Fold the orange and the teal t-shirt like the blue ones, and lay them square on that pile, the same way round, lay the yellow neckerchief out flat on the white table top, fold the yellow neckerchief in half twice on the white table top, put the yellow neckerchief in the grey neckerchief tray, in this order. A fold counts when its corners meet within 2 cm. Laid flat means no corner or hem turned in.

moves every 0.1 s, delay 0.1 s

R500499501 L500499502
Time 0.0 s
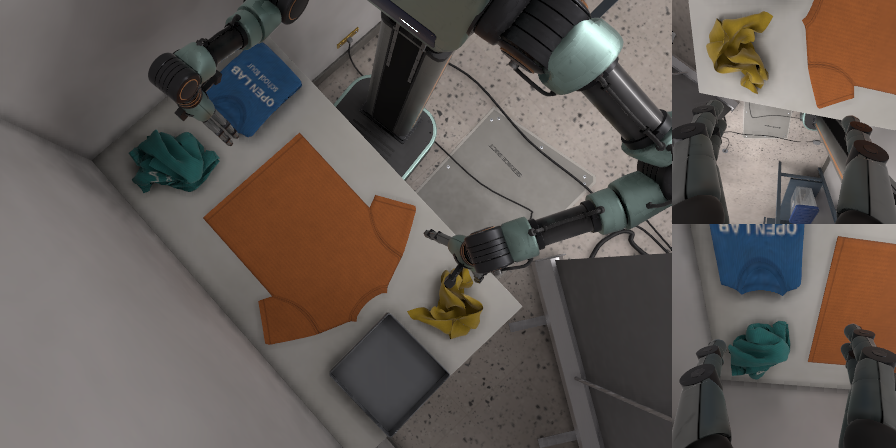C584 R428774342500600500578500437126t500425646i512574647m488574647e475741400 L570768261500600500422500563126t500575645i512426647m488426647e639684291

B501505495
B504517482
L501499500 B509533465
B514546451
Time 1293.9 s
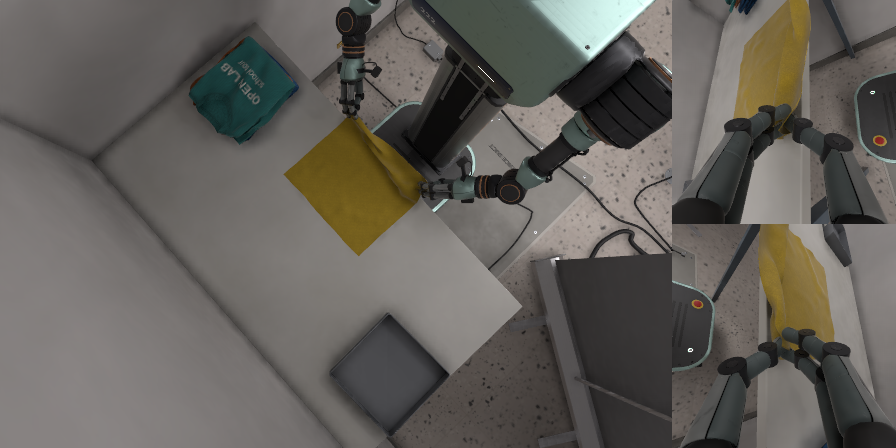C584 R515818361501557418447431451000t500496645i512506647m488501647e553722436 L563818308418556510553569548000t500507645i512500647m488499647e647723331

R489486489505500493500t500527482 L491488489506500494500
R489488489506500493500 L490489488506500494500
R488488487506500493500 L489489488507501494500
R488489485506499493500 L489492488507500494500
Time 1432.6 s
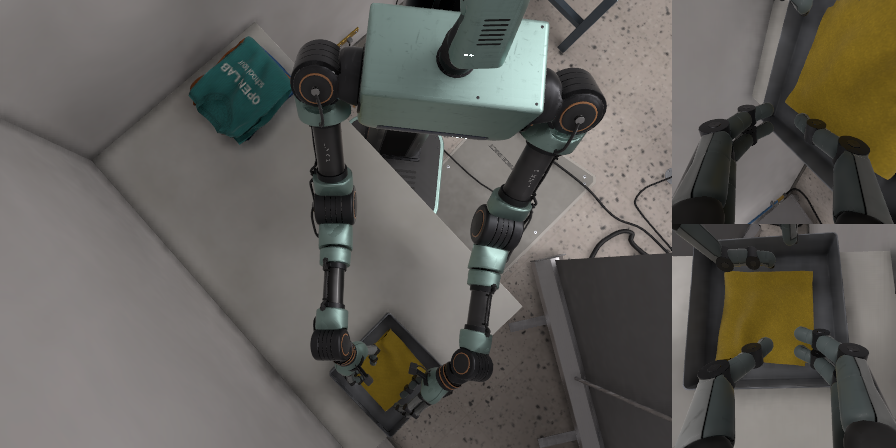C584 R522814190538584462429500429023t500479645i512519647m488519647e505776289 L545813169443565450528573562023t500520645i512481646m488481646e597774275

R493523489 L485520490
R496518492 L490517494
R498514496 L495512496
R499508497 L497508497
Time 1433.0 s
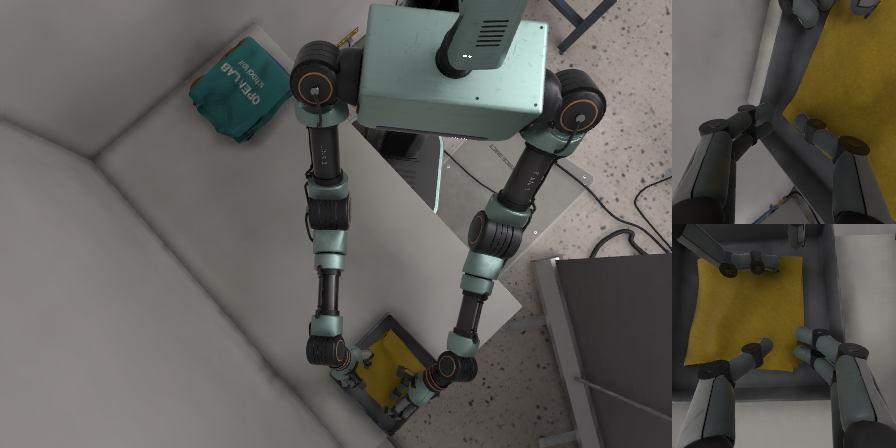C584 R519822186538585462429501430023t500479645i512519647m488519647e502774286 L539820166443564449527574562023t500520645i512481646m488481646e595769271

R500504498
hold
R501502499
hold
L501502498
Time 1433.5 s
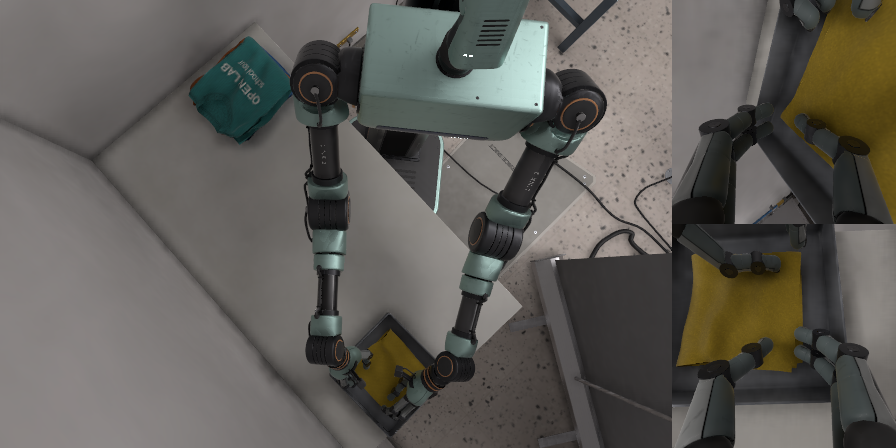C584 R519823186538585462429500430023t500479645i512519647m488519647e501774286 L538821166443564448527574562023t500520645i512481646m488481646e594768270

R501503498 L501503498
R501505498 L501504498
R501505498 L501505498
R501505499 L500505498
R501505499 L500505498
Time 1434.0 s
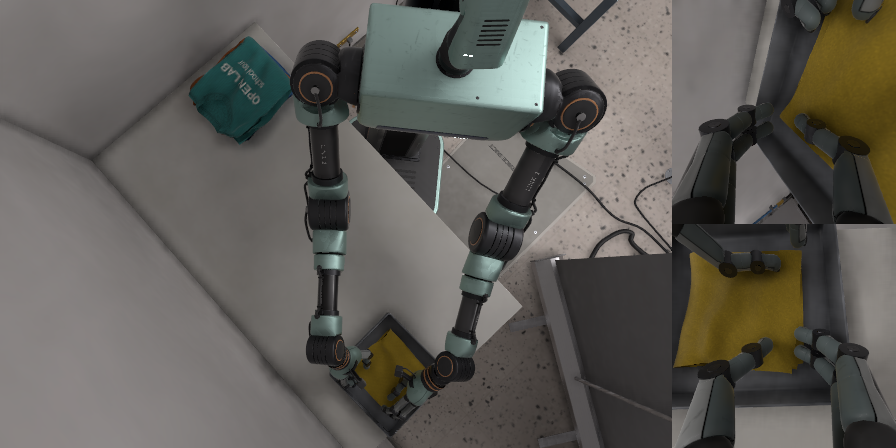C584 R519824186538585462429500430023t500479645i512519647m488519647e501774286 L538822166443564448527574562023t500520645i512481646m488481646e594767269

R501505499 L500504498
R500504498 L501504498
R500504498 L501504498
L501504498
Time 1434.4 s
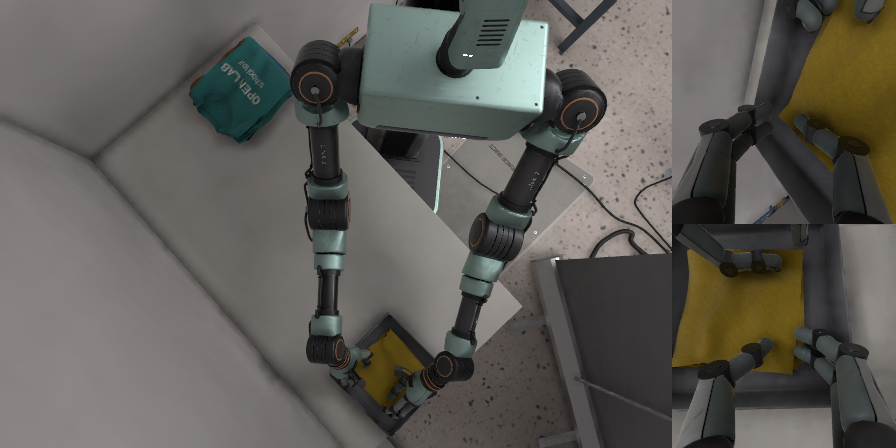C584 R519825186538584462429500430023t500479645i512519647m488519647e501774286 L538823166443564448527574562023t500520645i512481646m488481646e594767269

R501504499 L501504498
R501505499m500501500
hold
R501505499 L500503497
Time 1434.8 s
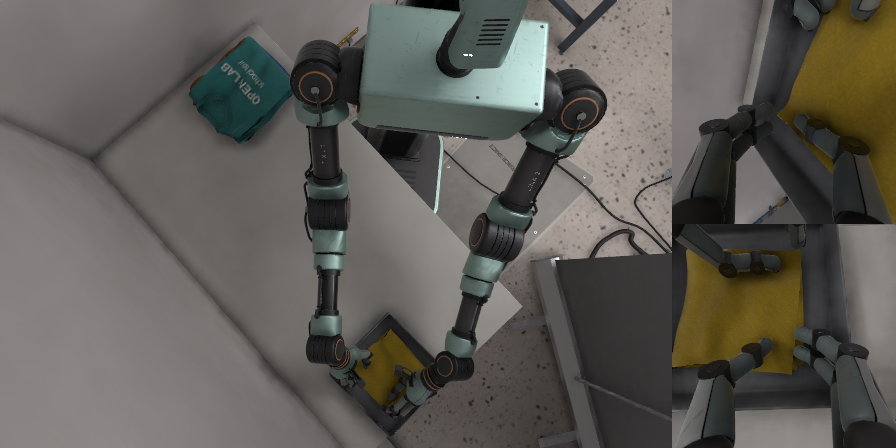C584 R519825186538584462429500430022t500479645i512519647m488518646e501774286 L538823166443564448527574562023t500520645i512481646m488481646e594767269

R501502498m500502501 L501502498
L501502498
R501502499
Rm500502501
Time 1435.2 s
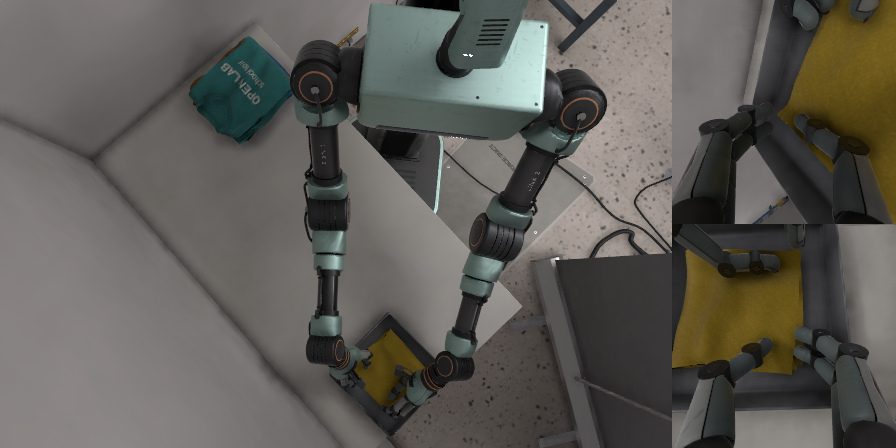C584 R519825186538585462429500430022t500479645i512519647m488518646e501773286 L538823166443564448527574562023t500520645i512481646m488481646e594767269

hold
hold
L500503498
hold
R501503498m500502501 L500503498
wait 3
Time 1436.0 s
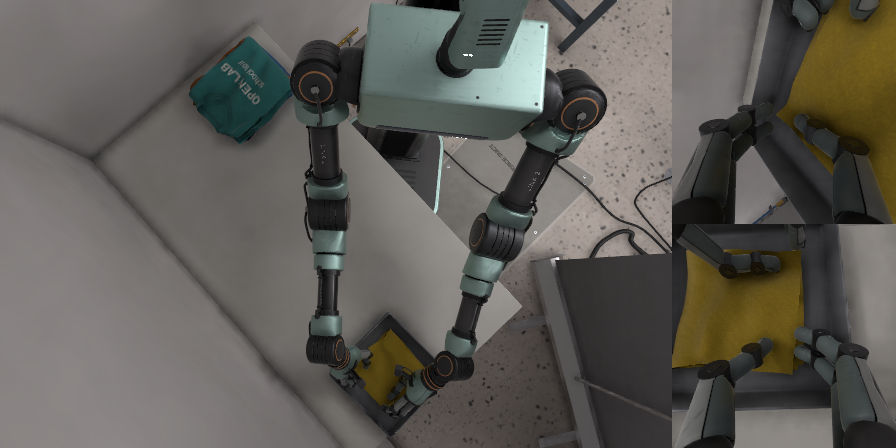C584 R519825186538585462429500430023t500479645i512519647m488519646e501773286 L538823166443564448527574562022t500520645i512481646m488481646e594767269

hold
hold
L501503497
L500504497
hold
hold
Lt500501501
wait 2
R501504499
hold
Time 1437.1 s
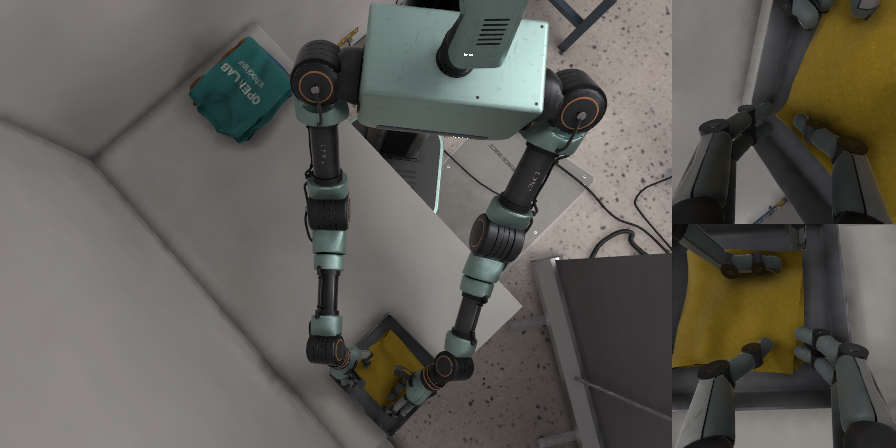C584 R519825186538584462429500430023t500479645i512519647m488519647e501773286 L538824166443564448527574562022t500519646i512481646m488481646e594766268

L501503497
R501505498
L501503496
L502503495t500502500
L502503494
L502503494
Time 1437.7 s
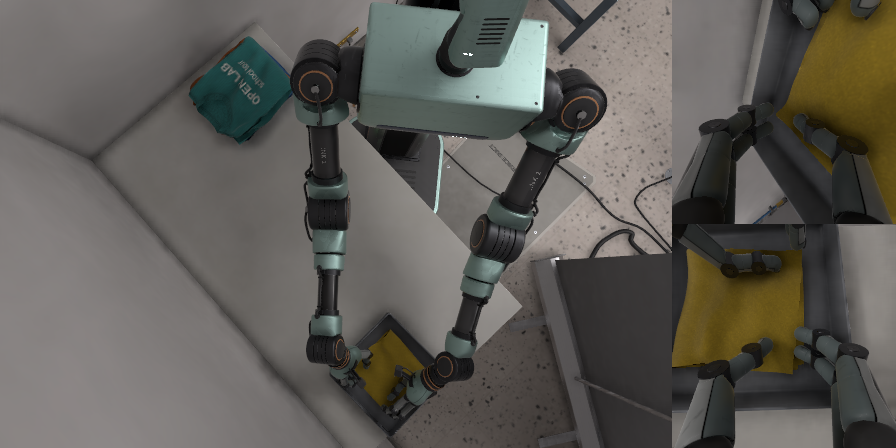C584 R519825186537584462429500430023t500479645i512519647m488519646e501773286 L539824166443564448527574562022t500519646i512481646m488481646e594765268

L501503495
L501503495t500502501
L501504495
L502503495
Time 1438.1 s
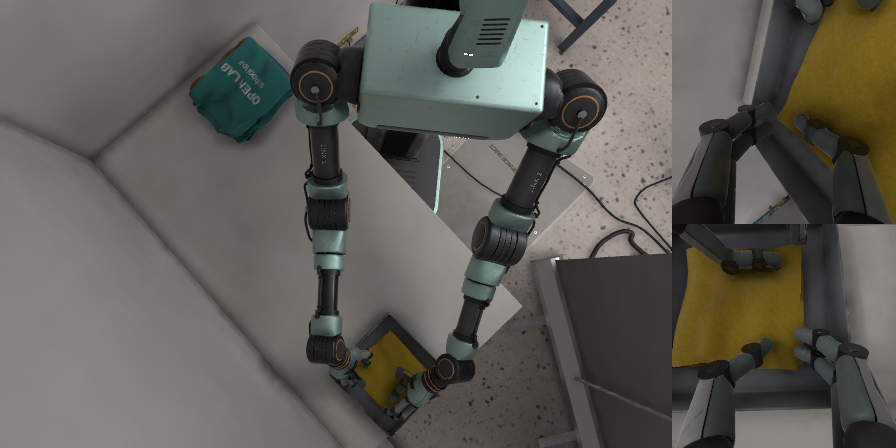C584 R519825186537584462429500430023t500479645i512519647m488519646e501773286 L539824165443564448527574562022t500520645i512481646m488481646e595764266

hold
Rm500503502 L501504496
hold
hold
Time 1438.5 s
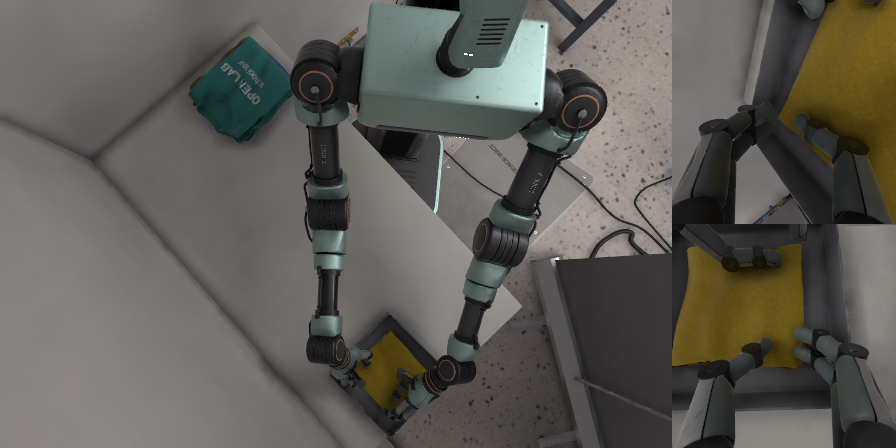C584 R519825186537584462429500430023t500479645i512519647m488519646e501773286 L539824164443564448527574562022t500520646i512481646m488481646e595763265

hold
R501505499m500503501 L500503497
L500502497
L500501497
L500500497
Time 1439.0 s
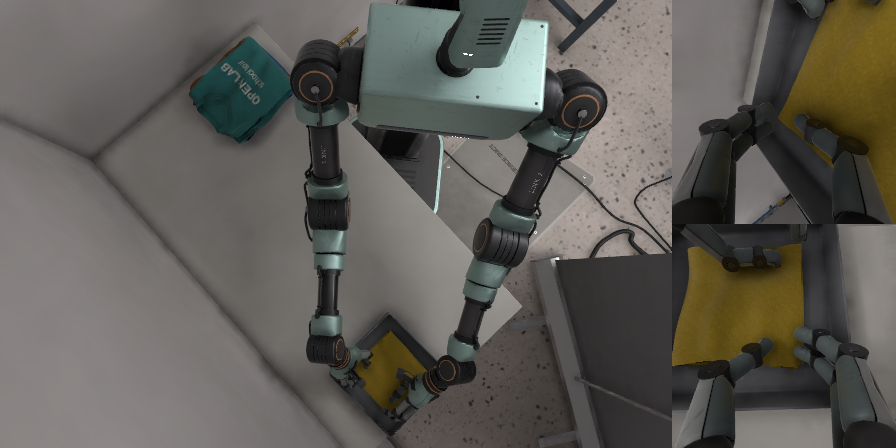C584 R519825186537584462429500430023t500479645i512519647m488519647e501773286 L540824164443564448527574562023t500520646i512481646m488481646e595763265

R501504499 L500498497t500501500
R501503499 L500497497t500499499
R501501499 L500495497
R501499499m500503501 L500494498
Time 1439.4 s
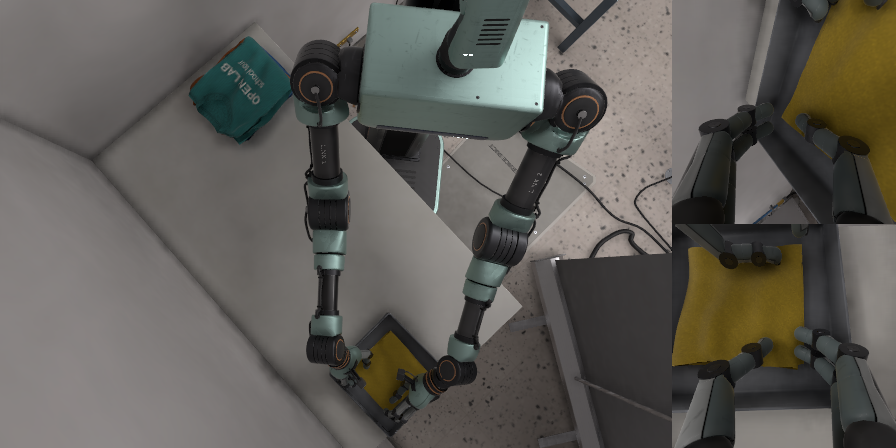C584 R519825186537584462429500430023t500479645i512519647m488519647e501773286 L540822164443564449527574562024t500521646i512481646m488481646e595764266

R501495498 L500493498
R501492498m500501500 L501494498
R501490498m500499499 L501493498
R501490499m500498499 L500493498
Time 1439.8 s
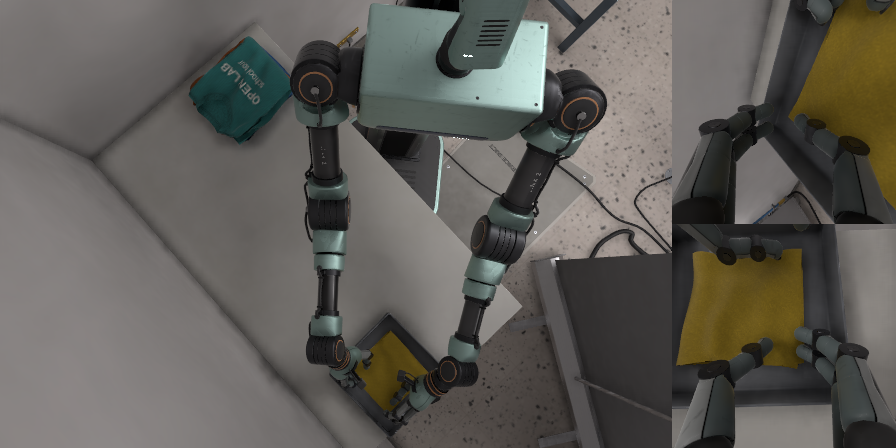C584 R519823186538585462429500430024t500479645i512519647m488522648e501774286 L539819164443564448527574562023t500520645i512481646m488481646e595766268

R501490498m500498499 L500494498
R500491498 L501496498
R500492498 L501498498
R501495499 L501499498
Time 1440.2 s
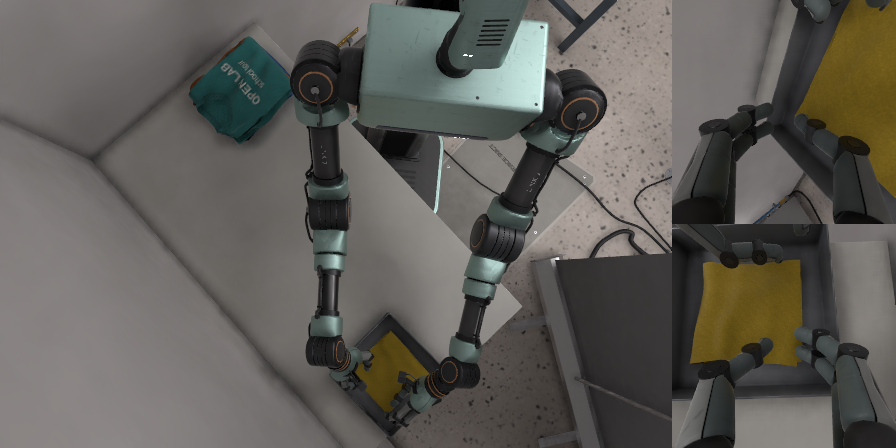C584 R519818186538584462429500430023t500479645i512519647m488520647e502773286 L539815164443564448527574562023t500520645i512481646m488481646e595766268

hold
R501501498
hold
hold
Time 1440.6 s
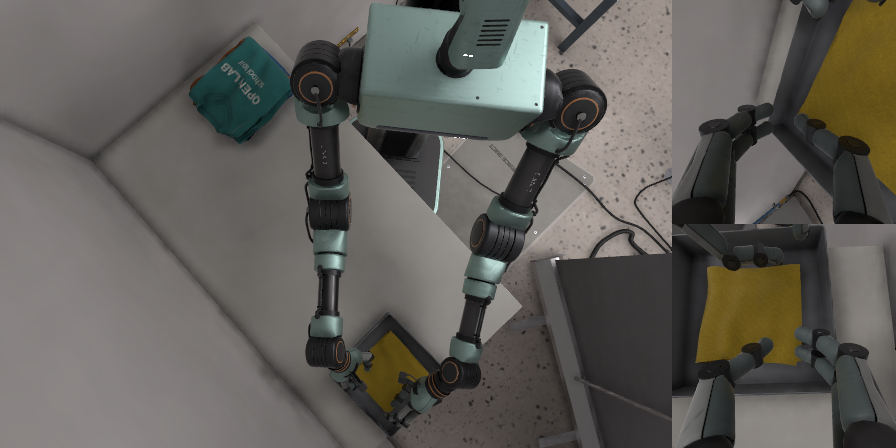C584 R519817186538585462429500430023t500479645i512519647m488520647e502773286 L539814164443564448527574562023t500520645i512481646m488481646e595767268

R500500499t500496500i500505500m500504500 L501500499t500505500i500495500m500495500
R500497500t500487500i500513500m500513500 L502497499t500514500i500487500m500487500
R500494501t500479500i500521500m500521500 L503493500501501501500t500521500i500479500m500479500
R500491503t500474500i500526500m500526500 L505490502501502501500t500526500i500474500m500474500
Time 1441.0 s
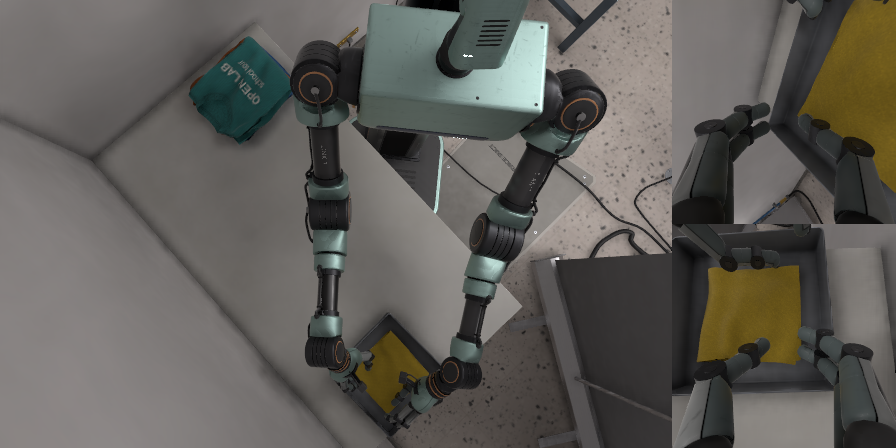C584 R519815186538584462429500430036t500473645i512526647m488526647e502773286 L540813164443564449527574562037t500528645i512474647m488474646e595767269

R499486505500500499500t500472500i500528500m500528500 L507485504502503502500t500528500i500472500m500472500
R498483507500500498500t500470500i500527500m500529500 L509482505503503502500t500527500i500473500m500474500
R497482509t500472500i500524500m500525500 L510480506503503502500t500528500i500475501m500475501
R497483510501500498500m500515500 L511482508502504502500i500484500
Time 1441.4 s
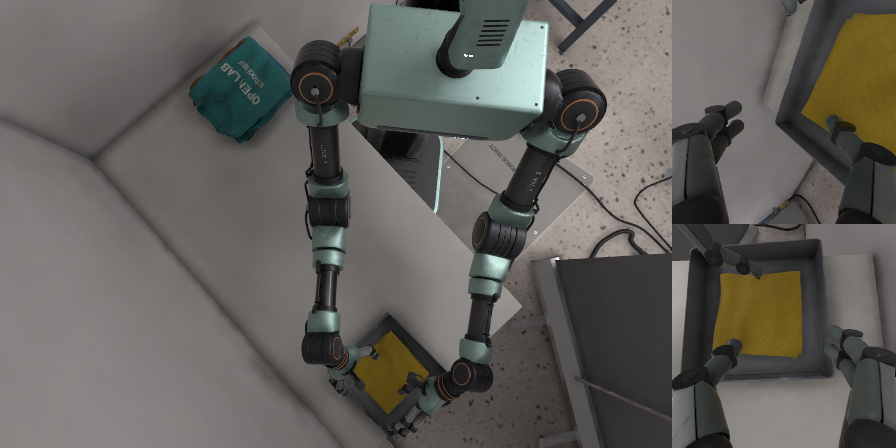C584 R518809189539584462429501430102t500439646i512558648m488559648e502775287 L542806166440564453528573563101t500560646i512442647m488442647e597769270

R497484512t500491499i500512499m500511499 L514483509502504502500t500510499i500488499m500488499
R496486514500500498500 L515485510503504503500t500503499
R496488515 L516487511504504503500m500497499
R494488517500499498500 L517489513503505503500t500501500
